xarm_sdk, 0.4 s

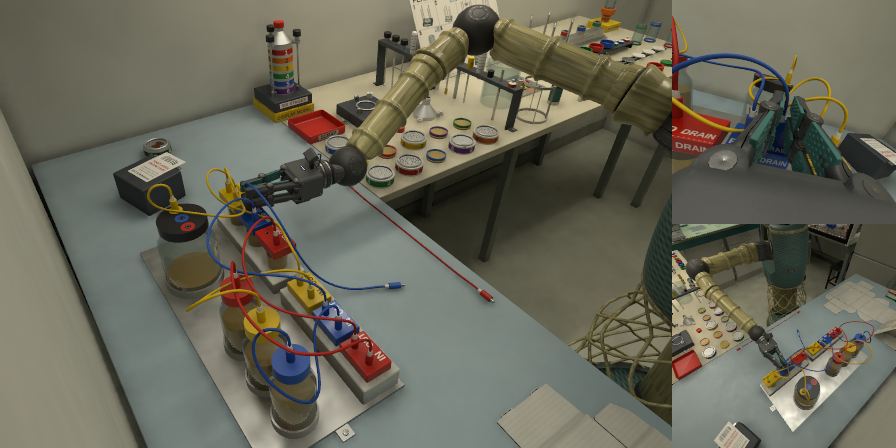R 993 -222 145, 91 42 4, 41 -91 2, 11. Camera 929 621 737, -10 -77 -63, -99 12 1
arm.set_servo_cartesian([993.2, -222.4, 144.7, 30.4, -87.5, 174.1])
arm.set_gripper_position(85)

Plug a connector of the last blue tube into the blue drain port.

arm.set_servo_cartesian([992.9, -223.9, 119.7, 48.3, -88.6, 156.2])
arm.set_gripper_position(3)
